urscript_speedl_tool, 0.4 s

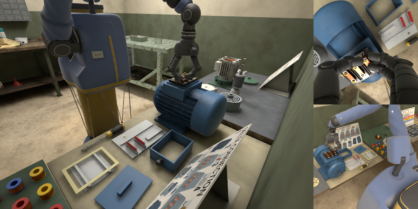R 132 266 704, -1 100 0, -99 -1 -14, 9, tips 0 -17 159, 15 15 160, -15 15 160. Camera 534, 1 51 86, 100 -2 0

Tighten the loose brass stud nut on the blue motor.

speedl(in_tool([-0.004, -0.016, -0.001, 0.00, 0.01, -2.01]), a=5)
rq_move(239)
set_thumb([0.000, 0.000, 0.000])
set_index([0.000, 0.000, 0.000])
set_middle([0.000, 0.000, 0.000])
